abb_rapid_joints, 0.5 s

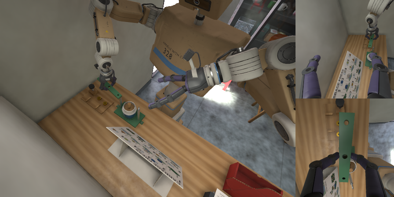R joints 111 16 -122 96 -72 19 -20, 389 -228 246, -7 -15 -99, -99 -8 8, 23, tips 0 -20 145, 0 20 146. L joints 104 45 -48 124 -82 6 -158, 406 130 559, 54 -61 -58, -83 -49 -26, 126, tips 0 75 146, 0 -74 147. Torso joints 673. Base. Camera 648 287 902, -46 -37 -81, -71 69 9
T_ROB_R: MoveAbsJ [110.9,16.1,-121.8,95.6,-72.5,19.2,-19.7], vmax, fine, tool0;
T_ROB_R: g_MoveTo 23.3;
T_ROB_R: Set_thumb [0.0,-19.8,144.9];
T_ROB_R: Set_index [0.0,20.0,145.5];
T_ROB_L: MoveAbsJ [104.3,44.7,-47.5,124.3,-82.5,5.9,-158.4], vmax, fine, tool0;
T_ROB_L: g_MoveTo 126.1;
T_ROB_L: Set_thumb [0.0,74.6,146.0];
T_ROB_L: Set_index [0.0,-74.1,146.5];
Set_torso [672.8];
Set_base [0.0,0.0,0.0];

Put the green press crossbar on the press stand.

T_ROB_R: MoveAbsJ [106.4,13.1,-113.9,115.3,-67.1,7.1,1.1], vmax, fine, tool0;
T_ROB_R: g_MoveTo 8.5;
T_ROB_R: Set_thumb [0.0,4.7,133.9];
T_ROB_R: Set_index [0.0,-15.2,127.5];
T_ROB_L: MoveAbsJ [104.3,44.7,-47.6,124.2,-82.5,5.9,-158.5], vmax, fine, tool0;
Set_base [0.2,-0.1,0.0];
